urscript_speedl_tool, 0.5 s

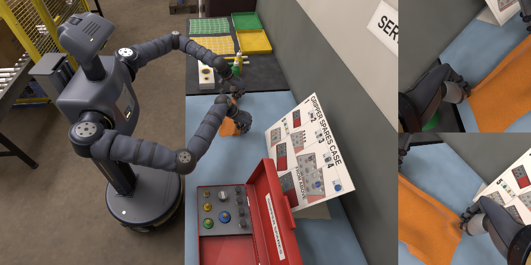R 175 844 705, -1 100 0, 99 1 13, 0, tips 15 36 125, 21 50 126, 4 51 126, -13 47 121, -28 49 110. L 177 846 923, -1 100 0, -99 -1 15, 0, tips 15 -35 125, 21 -48 125, 4 -49 125, -12 -47 121, -28 -49 109. Base. Camera 880, -3 78 63, 100 4 0

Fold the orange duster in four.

speedl(in_tool([-0.003, 0.028, 0.022, 0.00, 0.00, 0.00]), a=5) # right
rq_move(254) # right
set_thumb([0.000, 0.000, 0.000]) # right
set_index([0.000, 0.000, 0.000]) # right
set_middle([0.000, 0.000, 0.000]) # right
set_ring([0.000, 0.000, 0.000]) # right
set_little([0.000, 0.000, 0.000]) # right
speedl(in_tool([-0.005, -0.028, 0.020, 0.00, 0.00, 0.00]), a=5) # left
rq_move(255) # left
set_thumb([0.000, 0.000, 0.000]) # left
set_index([0.000, 0.000, 0.000]) # left
set_middle([0.000, 0.000, 0.000]) # left
set_ring([0.000, 0.000, 0.000]) # left
set_little([0.000, 0.000, 0.000]) # left
set_base([0.000, 0.000, 0.000])
